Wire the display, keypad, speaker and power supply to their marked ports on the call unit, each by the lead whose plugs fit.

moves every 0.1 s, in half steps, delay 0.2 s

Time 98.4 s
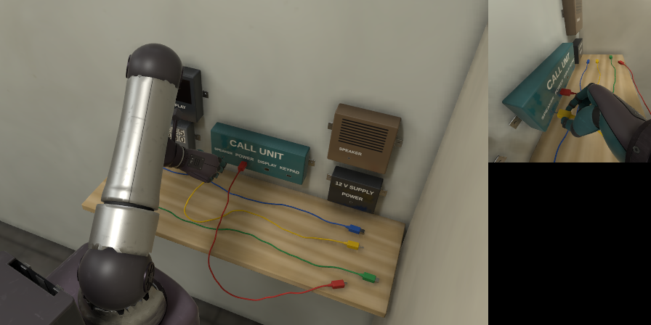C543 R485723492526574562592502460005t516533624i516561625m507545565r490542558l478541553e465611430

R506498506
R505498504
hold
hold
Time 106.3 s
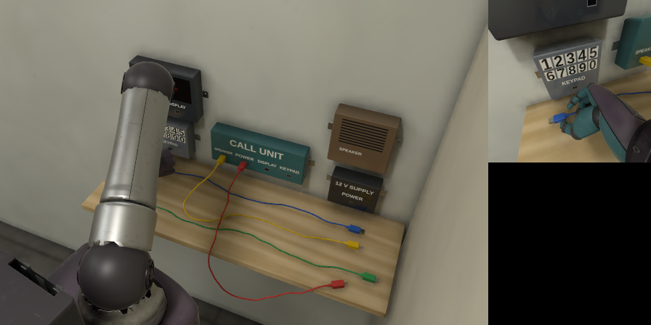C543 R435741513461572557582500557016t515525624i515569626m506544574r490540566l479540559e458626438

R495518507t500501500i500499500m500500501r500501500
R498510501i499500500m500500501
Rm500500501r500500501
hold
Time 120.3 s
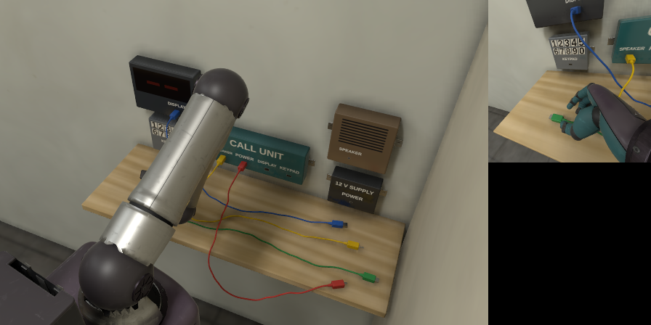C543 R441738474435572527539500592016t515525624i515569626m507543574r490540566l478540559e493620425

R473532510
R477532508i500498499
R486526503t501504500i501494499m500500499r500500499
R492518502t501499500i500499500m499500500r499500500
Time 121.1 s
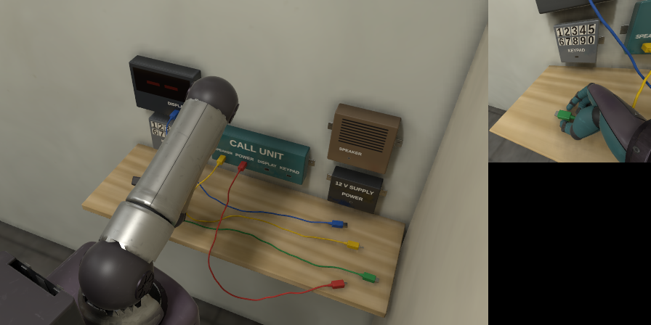C543 R435746477436572527539500592013t516527624i516566625m506543574r490540566l478540559e489628432

hold
Rt499504500i500497500
Rt498506500i500495500
Rt498506500i500495500
Ri500495500
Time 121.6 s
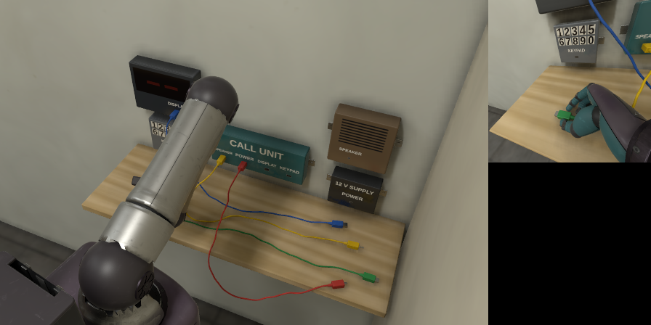C543 R435746477436572527539500592009t517529625i516563626m506543575r490540566l478540559e489628432

Rt499504499m500500499
Rt499509497i501491497m500500498r500500498l501500499
Rt500514495i502486495m500500497r500500497l501500497
Rt500515494i503485494m500500497
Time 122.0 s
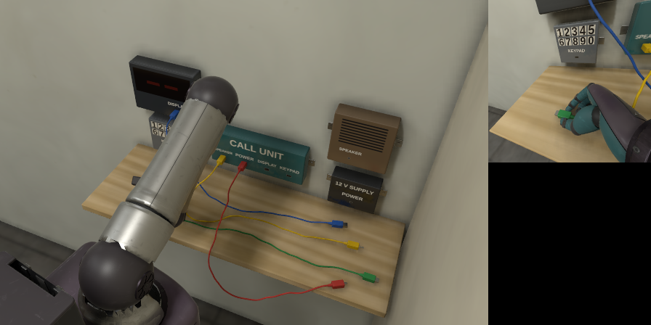C543 R435746477436572527539500592006t517532625i515561626m506543575r490540566l478540559e489628432

Rt500517495i503485495m500500497r500500497
Rt500516495m500500497r500500497l500500498
Rm500500497l500500498
Rm500500497r500500497l500500498
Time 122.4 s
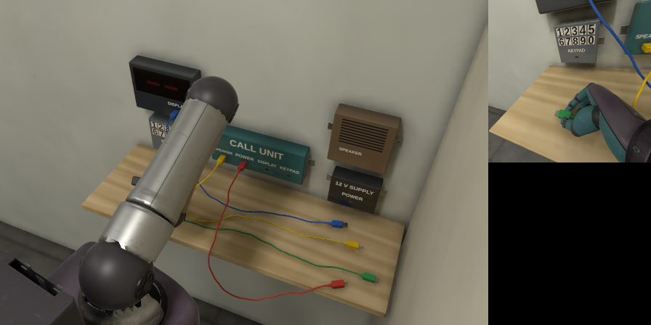C543 R435746477436572527539500592004t517533624i516559626m506544571r490540563l479540556e488629432

Rm500500497l500501498
Rm500500497r500501497l500501498
hold
R500496496m500500497r500501498l500501498
R500488496
R500474496500508500500t500513496i501486495m500501498r499501499
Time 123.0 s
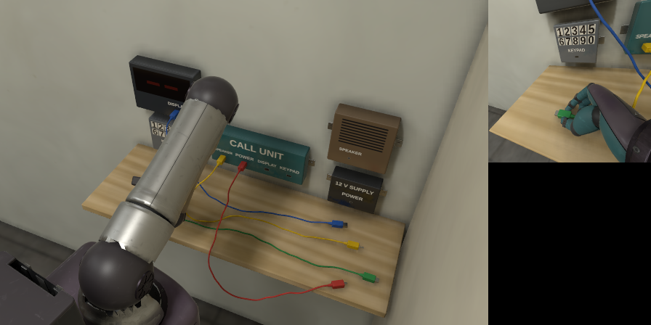C543 R435746477436572527539500592003t517533624i517560626m507544566r490541558l479541553e488628432

R497458495500516500500t501508498i500490497
R493442490500530500500t501507498i500492497m500501500r499502500
R490432485500542500500m500500501r500501500l500500501
R487428484502554499500t501508498i501491497
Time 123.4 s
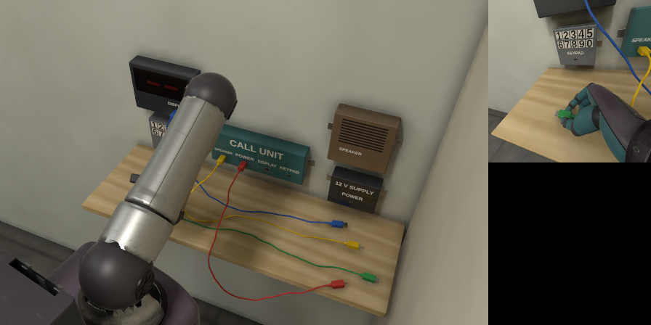C543 R435742476437572529542500591004t516533624i516560626m507545563r490541557l478542551e487625431

R485430485502562499500t501510497i501490497
R486438496502566499500t501512497i502488497l501500499
R492448511500568500500t501513496i502487496m500500499r500501499
R499464532500568500500t502514496i503485495l500500499
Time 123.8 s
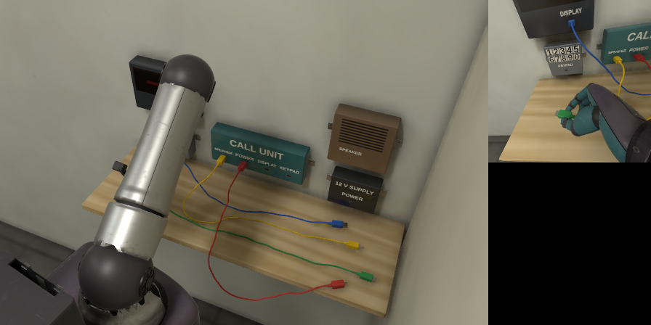C543 R433731475448572546566500575005t516533625i515560626m507544564r490542557l478542552e476615430

R506476551500570500500t502515495i503484494
R511490564500570500500
R513502572500570500500
R517512575500570500500
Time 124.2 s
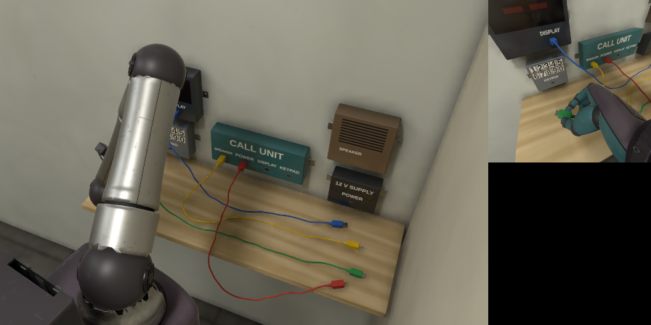C543 R434724481470572563590499544004t516533625i516560626m507545563r490543556l478542551e464611430

R519518574500568500500
R520520573500568500500t501511497i501489496
R522522572500566500500t501507498i501492497
R521520566500560500500m500500501r500500501l501500501
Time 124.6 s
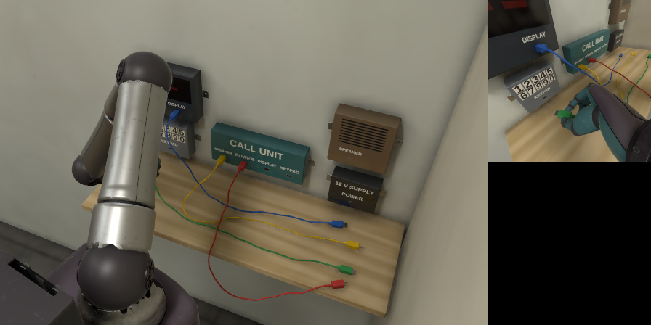C543 R437725492494572569600499510004t517533624i516559626m507544563r490543556l478542551e457619435

R517518554500552500500i501492498r500499501
R513512538502538499500m500500502
R509508525502526499500
R507504512502514499500
